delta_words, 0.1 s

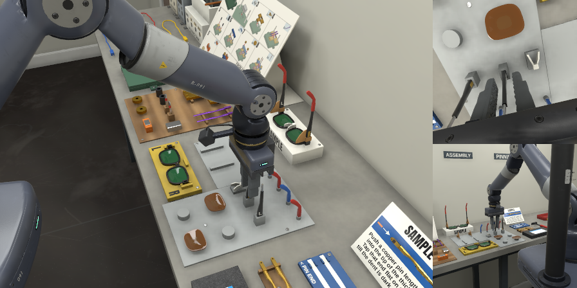R 49 602 611, 0 100 0, -36 0 93, 24. Base. Camera 657, -2 62 78, 100 3 0

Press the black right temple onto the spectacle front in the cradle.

R near 1 tipaway 0 close 23 B500500500
